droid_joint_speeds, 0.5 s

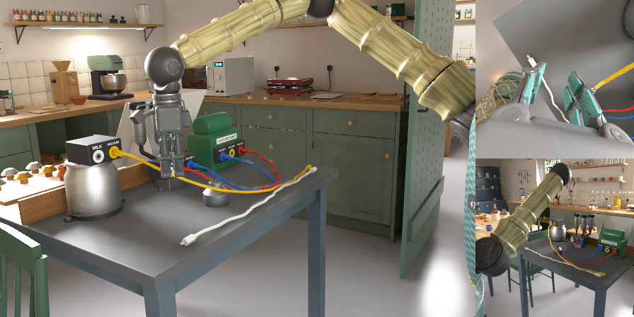R joints 136 29 37 92 -49 -67 23, 802 -214 165, 1 0 -100, 22 -98 0, 44. Torso joints 535. Camera 626 769 433, 2 -97 -25, -100 -1 -4

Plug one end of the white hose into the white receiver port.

[-0.13, 0.09, 0.15, 0.25, -0.25, 0.09, -0.86, 0.60, -0.001]
